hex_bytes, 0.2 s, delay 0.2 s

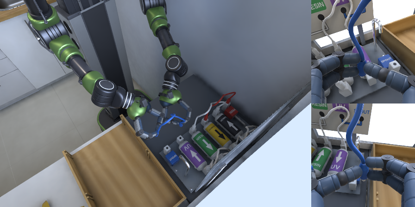R -18 619 283, 58 42 -70, -71 -16 -69, 5, tips 0 -10 126, 12 12 130, -12 12 131. L 70 661 338, 33 38 -86, -93 26 -25, 4, tips 0 9 126, 12 -12 131, -12 -13 131. Base. Camera 808, -3 83 55, 100 4 0

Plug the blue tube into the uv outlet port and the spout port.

7A880284F79A83B82DFFF8008008008008008008008008007A37F585C81C825784FFF800800800800800800800800800800800800
